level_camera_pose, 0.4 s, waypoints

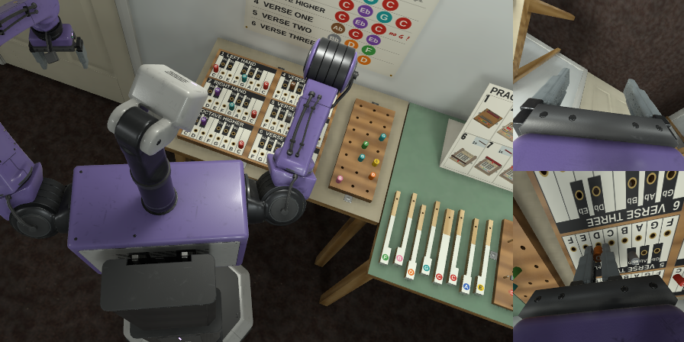R 255 1229 698, 0 100 0, -94 0 33, 15. L -425 1036 757, 0 100 0, -100 0 -8, 94. Base. Camera 1290, 7 91 41, 100 -8 0
R564807425500600500406500533015 L394759439500600500400500492094 B500500500

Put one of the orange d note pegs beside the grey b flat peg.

R564809425500600500406500533008
